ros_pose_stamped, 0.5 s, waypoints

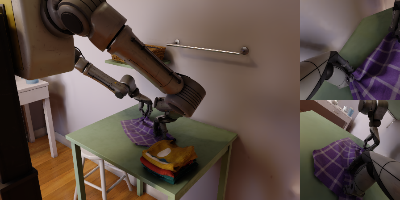R 558 -147 18, 1 3 -100, 37 93 3, 43, tips 14 21 134, 24 80 136, 7 81 136, -11 81 132. L 685 62 26, -3 2 -100, -83 56 4, 0, tips 19 -51 131, 27 -62 136, 5 -58 135, -11 -53 131. Base. Camera -352 -831 662, 72 59 -36, 64 -77 0
right_pose: {position: {x: 0.5580, y: -0.1474, z: 0.0176}, orientation: {x: 0.187, y: 0.982, z: 0.017, w: 0.004}}
right_gripper: {position: 0.0430}
right_thumb: {thumb_x: 0.0137, thumb_y: 0.0213, thumb_z: 0.1343}
right_index: {index_x: 0.0244, index_y: 0.0803, index_z: 0.1359}
right_middle: {middle_x: 0.0068, middle_y: 0.0806, middle_z: 0.1358}
right_ring: {ring_x: -0.0113, ring_y: 0.0810, ring_z: 0.1317}
left_pose: {position: {x: 0.6846, y: 0.0624, z: 0.0259}, orientation: {x: 0.470, y: -0.883, z: -0.016, w: 0.008}}
left_gripper: {position: 0.0000}
left_thumb: {thumb_x: 0.0189, thumb_y: -0.0510, thumb_z: 0.1311}
left_index: {index_x: 0.0268, index_y: -0.0623, index_z: 0.1364}
left_middle: {middle_x: 0.0053, middle_y: -0.0583, middle_z: 0.1347}
left_ring: {ring_x: -0.0112, ring_y: -0.0535, ring_z: 0.1311}
base: {forward: 0.0000, left: 0.0000, turn_left: 0.000}

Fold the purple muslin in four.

right_pose: {position: {x: 0.5578, y: -0.1466, z: 0.0152}, orientation: {x: 0.187, y: 0.982, z: 0.018, w: 0.003}}
right_gripper: {position: 0.0306}
right_thumb: {thumb_x: 0.0148, thumb_y: 0.0263, thumb_z: 0.1343}
right_index: {index_x: 0.0244, index_y: 0.0715, index_z: 0.1359}
right_middle: {middle_x: 0.0068, middle_y: 0.0734, middle_z: 0.1358}
right_ring: {ring_x: -0.0113, ring_y: 0.0738, ring_z: 0.1317}
left_pose: {position: {x: 0.6850, y: 0.0624, z: 0.0253}, orientation: {x: 0.470, y: -0.883, z: -0.016, w: 0.009}}
left_thumb: {thumb_x: 0.0209, thumb_y: -0.0700, thumb_z: 0.1213}
left_index: {index_x: 0.0219, index_y: -0.0426, index_z: 0.1281}
left_middle: {middle_x: 0.0060, middle_y: -0.0512, middle_z: 0.1310}
left_ring: {ring_x: -0.0112, ring_y: -0.0534, ring_z: 0.1311}
base: {forward: 0.0001, left: 0.0001, turn_left: 0.000}
